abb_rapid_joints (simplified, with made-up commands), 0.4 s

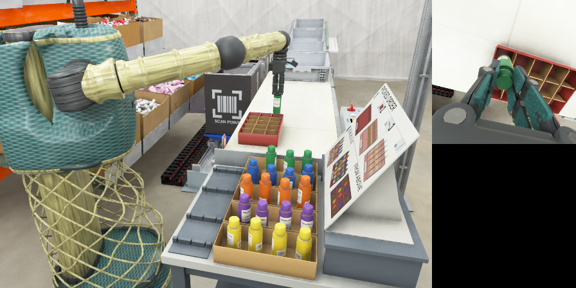R joints 99 -12 81 52 -76 -87 78, 818 331 189, 0 0 -100, -27 -96 0, 23. Torso joints 568. Base. Camera 522 -1269 631, -1 91 -41, 100 0 -2
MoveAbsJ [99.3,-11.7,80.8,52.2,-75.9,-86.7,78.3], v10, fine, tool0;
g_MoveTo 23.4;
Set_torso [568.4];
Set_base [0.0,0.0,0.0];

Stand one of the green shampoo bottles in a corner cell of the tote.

MoveAbsJ [98.7,-11.7,79.9,52.4,-75.9,-85.6,78.3], v30, fine, tool0;
g_MoveTo 0.0;
